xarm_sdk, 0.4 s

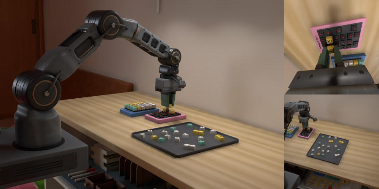R 618 65 60, -1 0 -100, -100 -4 1, 17. Base. Camera -307 -1103 407, 55 81 -21, 83 -56 2
arm.set_servo_cartesian([617.7, 64.5, 60.2, 179.7, 0.0, -87.8])
arm.set_gripper_position(151)
base.move(0.0, 0.0, 0.0)

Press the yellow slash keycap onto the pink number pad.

arm.set_servo_cartesian([618.8, 66.5, 57.5, 179.9, 0.0, -89.0])
arm.set_gripper_position(133)
